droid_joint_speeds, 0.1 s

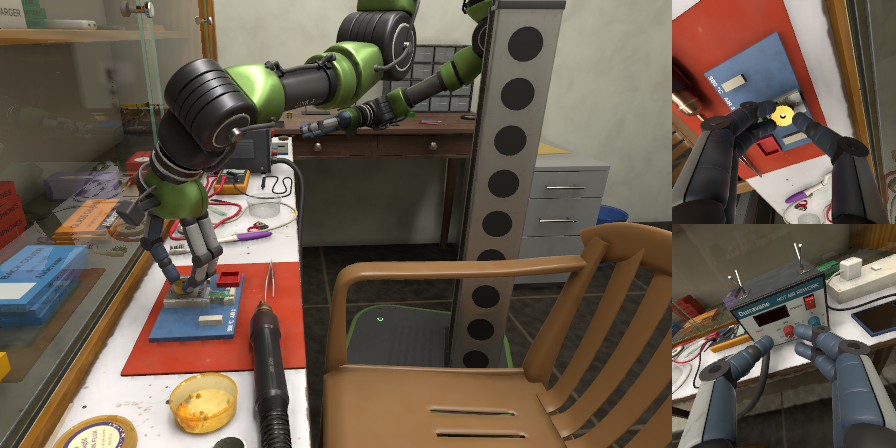R joints 6 -32 92 102 -65 -11, 379 -98 102, 92 30 -26, 24 -94 -25, 22, tips 0 -20 146, 12 19 146, -12 19 146. L joints 67 15 71 39 -80 96, 335 646 50, -1 1 -100, 98 -21 -1, 17, tips 0 18 144, 12 -17 146, -12 -15 146. Torso joints 690. Base. Camera 23 1133 348, 20 -90 -38, -98 -22 2

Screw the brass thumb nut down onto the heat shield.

[0.00, 0.00, 0.00, 0.00, 0.00, 0.00, 0.82, 0.000, 0.000, 0.000, 0.000, 0.000, 0.000, 0.000, 0.000, 0.000, -0.08, 0.45, -0.69, -0.39, -0.98, -1.64, 0.99, 0.000, -0.011, 0.006, 0.000, 0.019, -0.005, 0.000, 0.000, 0.000, 0.000, 0.000, 0.000, 0.00]
